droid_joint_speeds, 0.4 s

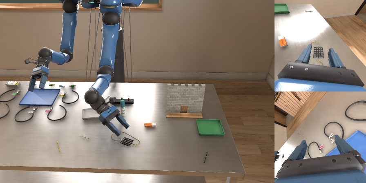R joints -34 32 92 0 -69 -148, 650 173 132, 68 46 -57, 23 -87 -43, 94. L joints 36 41 63 -50 -74 -118, 533 742 69, -9 84 -54, 99 11 0, 57. Torso joints 587. Base. Camera 1233 1481 940, -62 -57 -54, -67 74 -1

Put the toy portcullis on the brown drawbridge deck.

[0.00, 0.00, 0.00, 0.00, 0.00, 0.00, 0.00, 0.05, 0.15, -0.46, -0.11, 0.13, 0.32, 0.39, 0.000, 0.000, 0.000, 0.000]
